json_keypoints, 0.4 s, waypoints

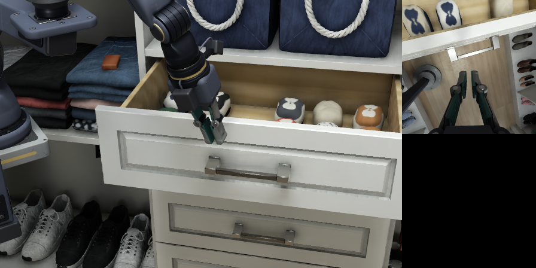R 443 -191 975, 33 -3 -94, 52 -83 20, 9. Camera -36 -956 1486, 44 75 -49, 85 -52 -2
{"arm": {"points": [404.1, -187.6, 1088.4, 435.8, -178.8, 972.1, 450.8, -202.6, 978.0]}}

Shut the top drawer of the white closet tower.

{"arm": {"points": [425.1, -211.9, 1008.7, 459.7, -208.2, 893.4, 469.2, -225.4, 897.4]}}
